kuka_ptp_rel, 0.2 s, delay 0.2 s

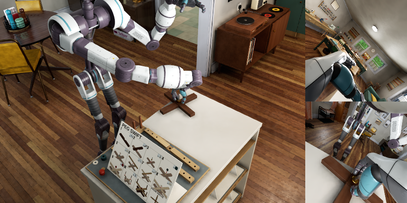R joints 82 -8 -90 40 105 -100 -126, 647 190 49, 1 0 -100, -100 7 -1, 39, tips 21 28 153, 34 88 154, 9 87 154. L joints 17 39 47 131 69 -71 79, 518 488 561, 68 -72 -12, -73 -68 -2, 119, tips 21 13 152, 30 -130 154, 6 -130 154. Torso joints 551. Base. Camera 1613 -1043 1329, -54 55 -64, 74 67 -6

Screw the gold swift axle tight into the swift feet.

R: PTP_REL {A1 0.00, A2 0.59, A3 0.10, A4 1.08, A5 -0.15, A6 0.59, A7 0.82}
R: GRIP(32.1)
R: SET_thumb({thumb_x 0.9, thumb_y 5.1, thumb_z 0.0})
R: SET_index({index_x 0.0, index_y -5.0, index_z 0.0})
R: SET_middle({middle_x 0.0, middle_y -5.0, middle_z 0.0})
L: PTP_REL {A1 0.03, A2 0.03, A3 -0.07, A4 0.12, A5 -0.09, A6 -0.02, A7 0.13}
